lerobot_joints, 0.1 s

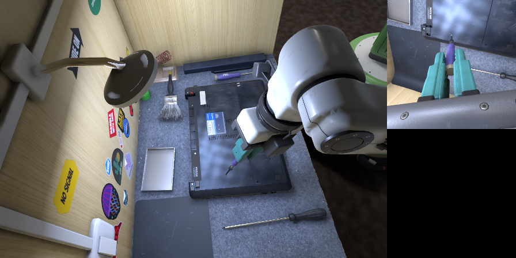R joints -32 73 71 85 -72 -88 -108, 892 -149 919, 20 -24 -95, -84 46 -29, 13. Torso joints 345. Camera 1089 -46 1353, -34 -42 -84, -65 75 -11
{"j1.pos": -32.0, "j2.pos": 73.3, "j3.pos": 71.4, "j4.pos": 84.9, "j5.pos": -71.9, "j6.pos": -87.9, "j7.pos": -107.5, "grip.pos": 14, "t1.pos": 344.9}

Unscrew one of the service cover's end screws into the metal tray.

{"j1.pos": -34.0, "j2.pos": 72.1, "j3.pos": 73.2, "j4.pos": 87.1, "j5.pos": -72.2, "j6.pos": -79.1, "j7.pos": -83.7, "grip.pos": 4, "t1.pos": 343.7}
